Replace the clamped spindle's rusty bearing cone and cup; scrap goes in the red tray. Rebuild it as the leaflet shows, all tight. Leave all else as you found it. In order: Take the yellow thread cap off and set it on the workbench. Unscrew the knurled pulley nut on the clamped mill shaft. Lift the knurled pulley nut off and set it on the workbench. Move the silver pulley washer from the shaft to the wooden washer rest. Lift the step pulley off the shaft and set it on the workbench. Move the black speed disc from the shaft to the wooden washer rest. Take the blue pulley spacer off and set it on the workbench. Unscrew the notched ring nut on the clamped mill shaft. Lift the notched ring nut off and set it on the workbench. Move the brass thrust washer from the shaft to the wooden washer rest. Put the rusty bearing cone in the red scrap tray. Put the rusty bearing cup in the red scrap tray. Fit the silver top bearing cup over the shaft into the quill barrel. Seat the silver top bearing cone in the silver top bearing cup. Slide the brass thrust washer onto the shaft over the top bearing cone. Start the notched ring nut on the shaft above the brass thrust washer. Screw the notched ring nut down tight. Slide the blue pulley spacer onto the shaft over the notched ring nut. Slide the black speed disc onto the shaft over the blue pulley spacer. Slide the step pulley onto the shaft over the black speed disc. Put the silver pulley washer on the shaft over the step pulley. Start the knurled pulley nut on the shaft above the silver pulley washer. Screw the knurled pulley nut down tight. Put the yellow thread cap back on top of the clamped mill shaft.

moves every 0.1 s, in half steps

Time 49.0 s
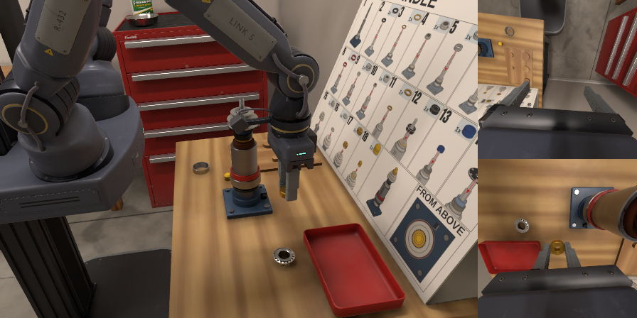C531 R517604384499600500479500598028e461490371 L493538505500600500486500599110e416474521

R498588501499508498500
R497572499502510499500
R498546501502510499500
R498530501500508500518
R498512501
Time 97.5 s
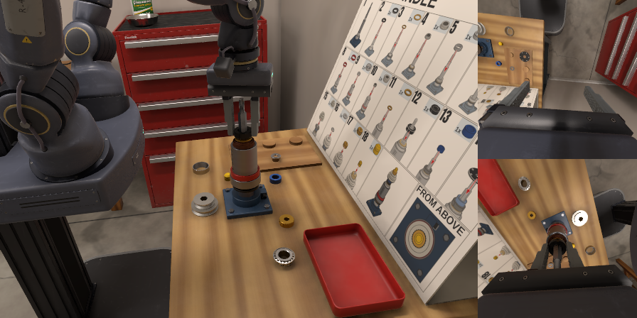C531 R497578402500600500400500508034e439478369 L493538505500600500486500599110e416474521

R498498501500388500500
R498498501500386500500
R498498501500388500500e507510480
R498498501500388500500
R498498501500390500500
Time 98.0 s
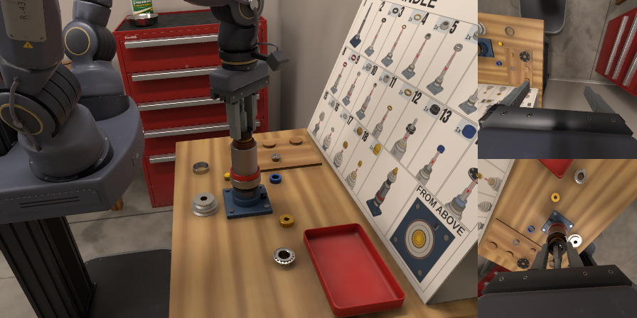C531 R497578402500600500443500418034e441480364 L493538505500600500486500599110e416474521

R498498501500390500500
R498498501500394500510
R498498501500434500508
R498498501500476500500
hold
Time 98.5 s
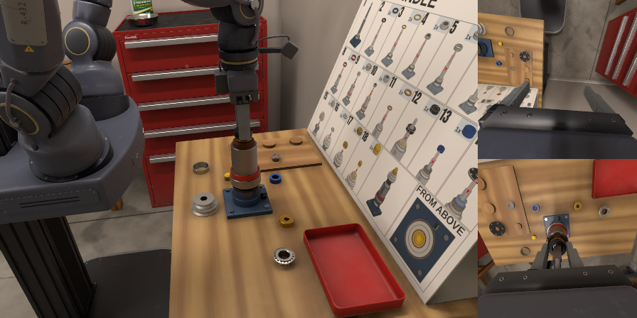C531 R497578402500600500510500401034e441481362 L493538505500600500486500599110e416474521

hold
hold
R497500499500508500500
R497500499500546500500
R498498501500586500500
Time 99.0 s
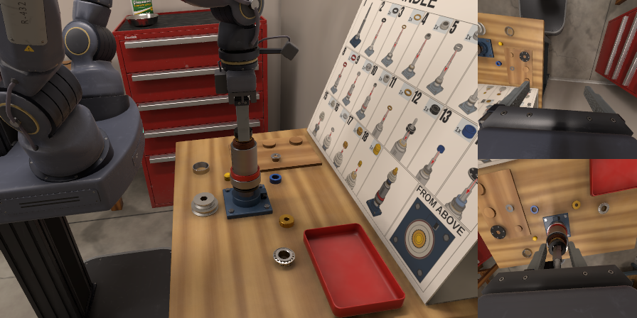C531 R497578402500600500496500400042e441481363 L493538505500600500486500599110e416474521

R498498501500604500500
R498498501500608500500
R498498501500610500500
R498498501500610500500
R497498499500610500500
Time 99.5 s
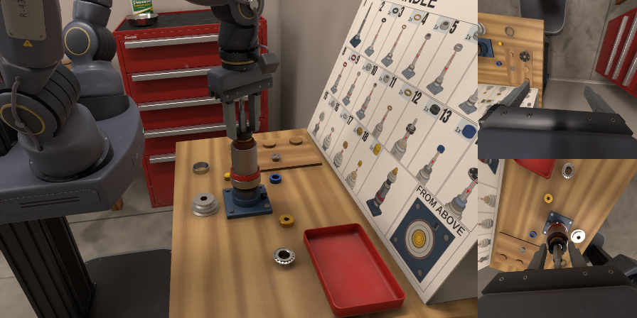C531 R497578402500600500419500441042e440479366 L493538505500600500486500599110e416474521

R497498499500608500500
R498500501500610500500
R498500501500608500500
R498498501500608500500
R498498501500608500500
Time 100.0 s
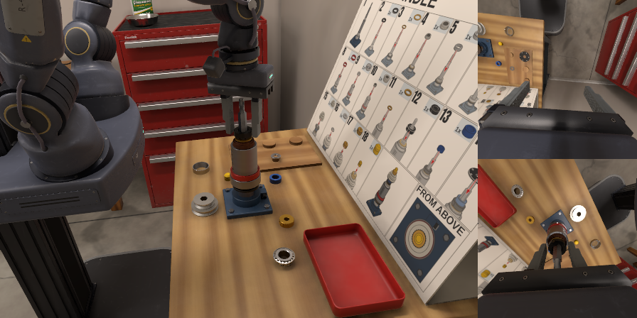C531 R497578402500600500411500546042e439477370 L493538505500600500486500599110e416474521

R499498498498610501500
R497498499500608500500
R498500501500610500500
R498500501500608500500
R498498501500610500500
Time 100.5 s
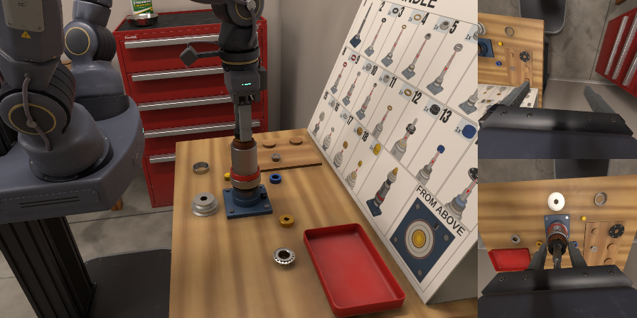C531 R497578402500600500483500599042e439476373 L493538505500600500486500599110e416474521

R497498499499610498500
R497498499499610498500
R498498501500608500500
R498498501500608500500
R498500501500610500500
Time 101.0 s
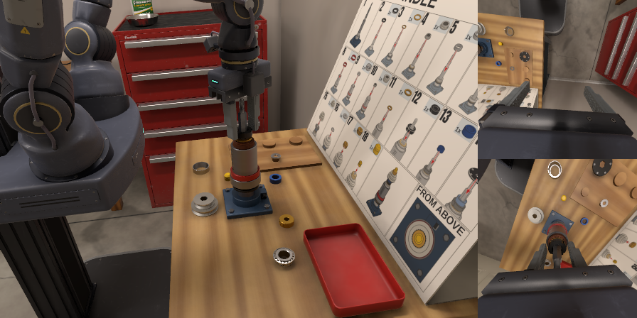C531 R497578402500600500576500566042e438475377 L493538505500600500486500599110e416474521

R498500501500608500500
R497498499500610500500
R497498499500608500500e499498507
R498498501499608498500
R500500500499610498500
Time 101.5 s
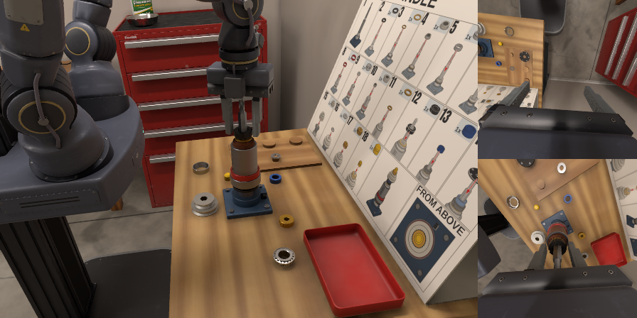C531 R497578402500600500592500461042e437474380 L493538505500600500486500599110e416474521

R498500501500604500500
R497498499500566500500
hold
hold
R498500501500500500460
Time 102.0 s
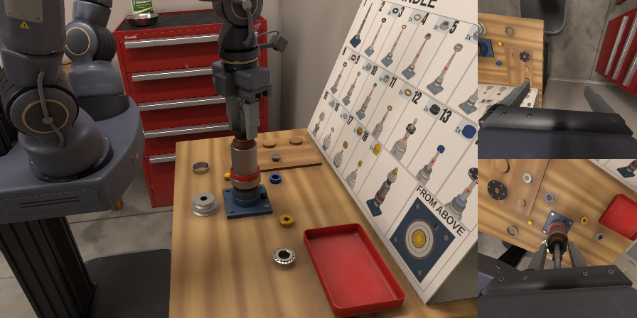C531 R497578402500600500563500422042e437473382 L493538505500600500486500599110e416474521

R498500501500500500460
R500498500500500500460
R498498501502500499465
hold
hold
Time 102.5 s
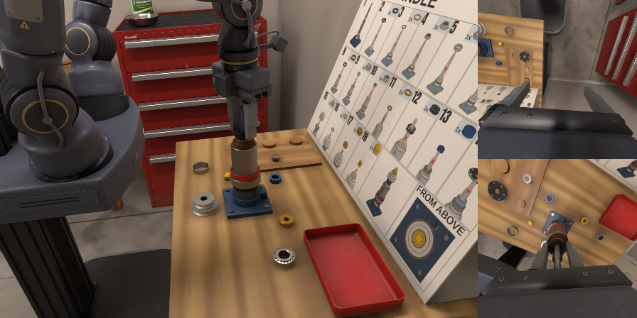C531 R497578402500600500562500422035e437473382 L493538505500600500486500599110e416474521

hold
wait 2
R498498501500454500500
R498498501500408500500
R498498501500392500500
R498498501500390500500
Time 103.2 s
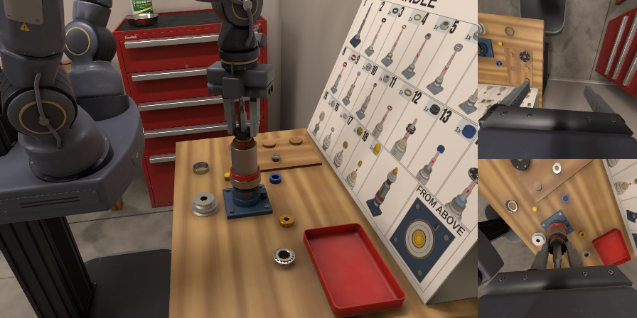C531 R497578402500600500593500464035e437474380 L493538505500600500486500599110e416474521

R498498501500390500500
R498498501500388500500
R498498501500392500500
R498498501500392500500
R498498501500390500500
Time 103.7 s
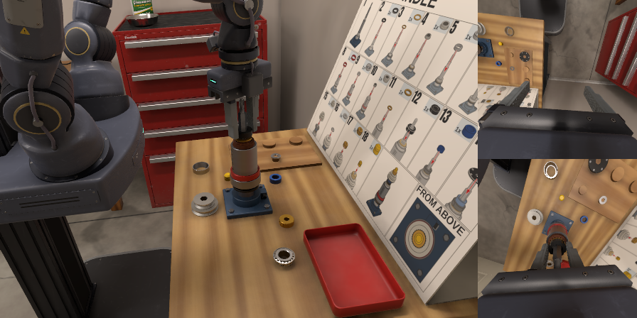C531 R497578402500600500573500569035e438475376 L493538505500600500486500599110e416474521

R498498501500390500500
R498498501500390500500
R500498500500390500500
R500498500500390500500
R500498500500392500500
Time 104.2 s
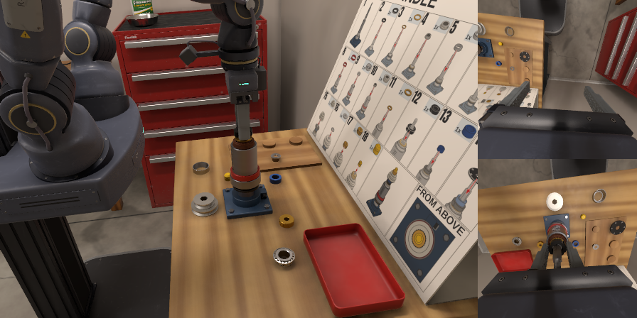C531 R497578402500600500489500599035e438476373 L493538505500600500486500599110e416474521

R498498501500392500500
R498498501500390500500
R498498501500392500500
R498498501500390500500
R498498501500390500500
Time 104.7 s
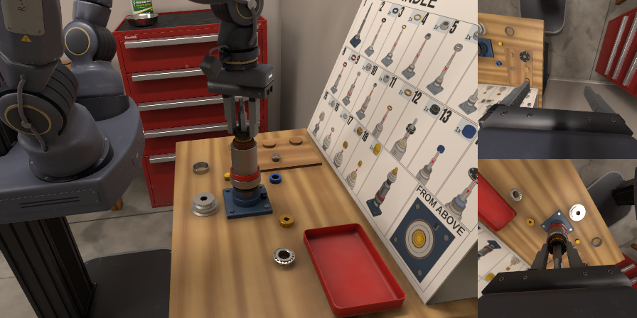C531 R497578402500600500410500543035e439477370 L493538505500600500486500599110e416474521

R498498501500392500500
R498498501500392500500
R498498501500390500500
R498498501500390500500e508510482
R498498501500392500500
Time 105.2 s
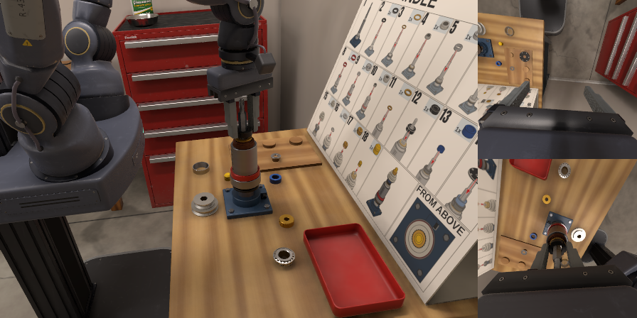C531 R497578402500600500422500438035e440479366 L493538505500600500486500599110e416474521

R498498501500390500500
R498498501500390500500
R498498501500390500500
R498498501500398500510
R498498501500436500508
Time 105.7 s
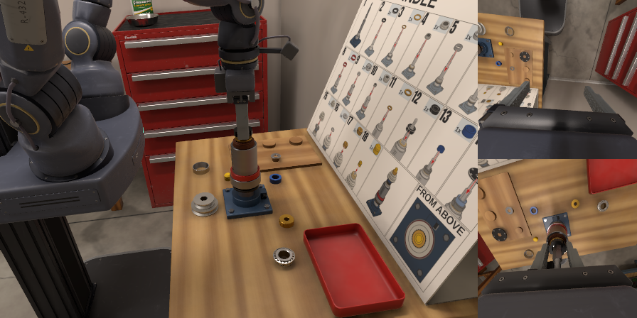C531 R497577402500600500499500400035e441481363 L493538505500600500486500599110e416474521

R498498501500476500500
R498498501500496500500
R497498499500508500500
R497500499500546500500
R498500501500586500500
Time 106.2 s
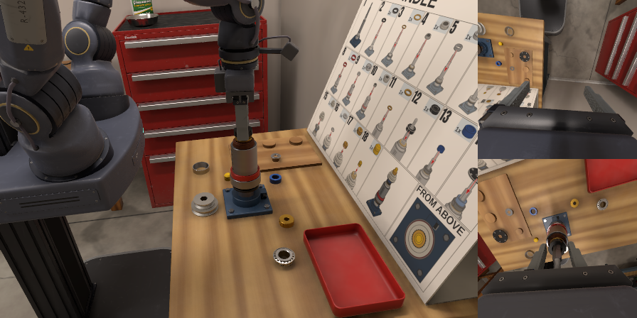C531 R497578402500600500488500401043e441481363 L493538505500600500486500599110e416474521

R498498501500606500500
R498498501500610500500
R498498501500608500500
R498498501500610500500
R497498499499610498500
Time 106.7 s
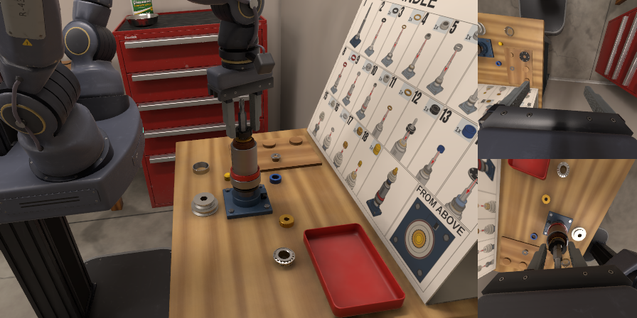C531 R497577402500600500414500449043e440479366 L493538505500600500486500599110e416474521

R497498499500610500500
R498498501500608500500
R500500500500610500500
R498500501500610500500
R497498499500608500500
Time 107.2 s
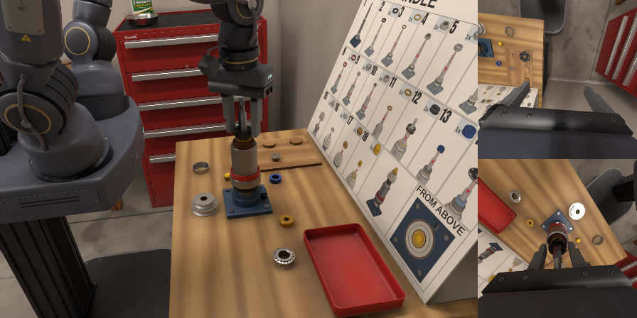C531 R497578402500600500412500547043e439477370 L493538505500600500486500599110e416474521

R497498499500608500500
R498498501500608500500
R498498501500610500500
R498498501500608500500
R497500499500608500500
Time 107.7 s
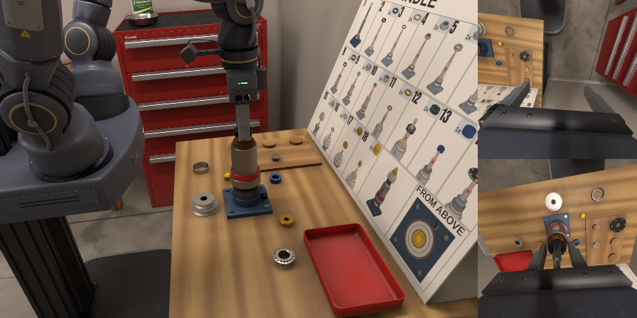C531 R497577402500600500503500600043e438476373 L493538505500600500486500599110e416474521

R497500499500610500500
R498498501500610500500
R498498501500610500500
R498498501500610500500
R498500501499610498500
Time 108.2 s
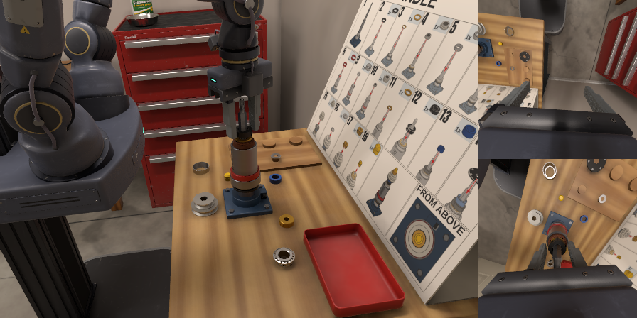C531 R497577402500600500587500550043e438475377 L493538505500600500486500599110e416474521

R498498501499612498500e499498507
R497498499500610500500
R499498498500608500500
R498500501500610500500
R498500501500608500500
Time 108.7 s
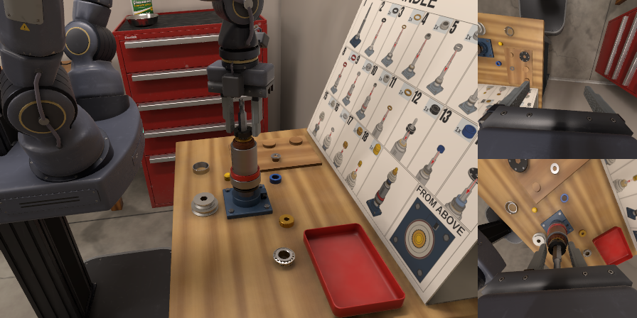C531 R497577402500600500588500452043e437474380 L493538505500600500486500599110e416474521

R497498499500602500500
R497498499499566498500
hold
hold
R500498500500500500460
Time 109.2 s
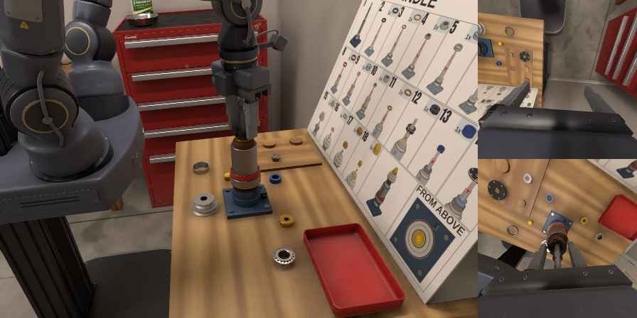C531 R497577402500600500563500422043e437473382 L493538505500600500486500599110e416474521

R500498500500500500460
R498500501500500500460
hold
R497498499500500500463
hold
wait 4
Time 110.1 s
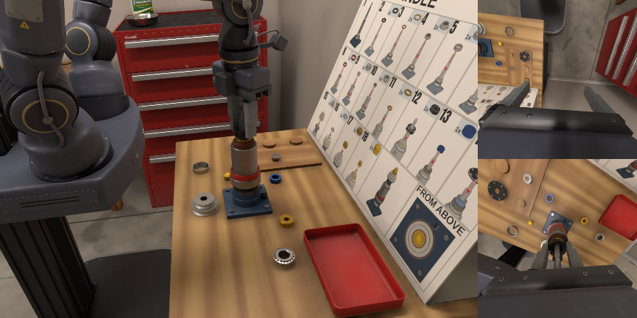C531 R498577402500600500563500422034e437473382 L493538505500600500486500599110e416474521

R497498499500458500500
R497498499500414500500
R497498499500398500500
R497498499500400500500
R497498499500398500500
